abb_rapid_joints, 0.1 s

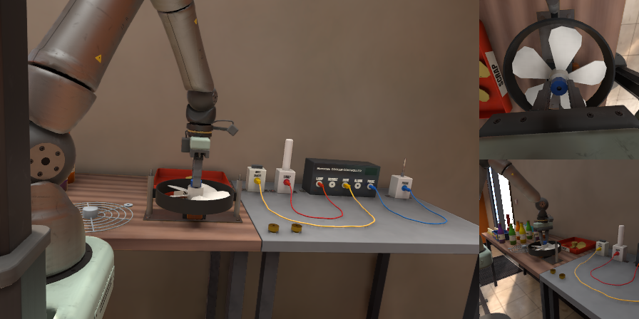R joints 48 22 16 116 -9 43 61, 404 -256 902, 0 0 -100, -100 -2 0, 29. Torso joints 475. Base. Camera -460 -207 1130, 97 -18 -18, -17 -98 9
MoveAbsJ [48.4,22.1,15.8,116.1,-8.7,42.8,61.3], vmax, fine, tool0;
g_MoveTo 28.6;
Set_torso [474.9];
Set_base [0.0,0.0,0.0];

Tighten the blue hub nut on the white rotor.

MoveAbsJ [44.7,21.8,11.4,116.1,-6.3,42.7,78.6], vmax, fine, tool0;
g_MoveTo 0.0;
Set_base [0.0,0.2,0.0];
